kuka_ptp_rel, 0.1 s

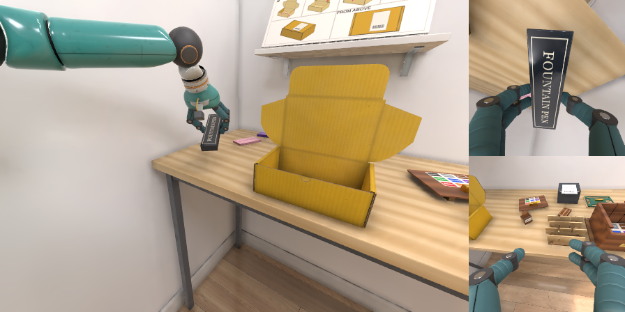R joints 8 35 14 140 36 -79 104, 445 -319 951, 81 13 -58, 15 -99 -1, 69, tips 0 -44 145, 12 43 147, -12 42 146. L joints 57 69 -42 90 53 -70 -25, 616 422 917, 52 18 -83, -48 87 -11, 39, tips 0 28 145, 12 -29 146, -12 -29 146. Torso joints 469. Base. Head 34 22. Camera 184 52 1056, 77 52 -38, 56 -83 0

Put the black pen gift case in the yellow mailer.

R: GRIP(69.4)
L: PTP_REL {A1 0.66, A2 -1.46, A3 -0.50, A4 1.38, A5 -2.89, A6 -2.69, A7 4.91}
L: GRIP(24.6)
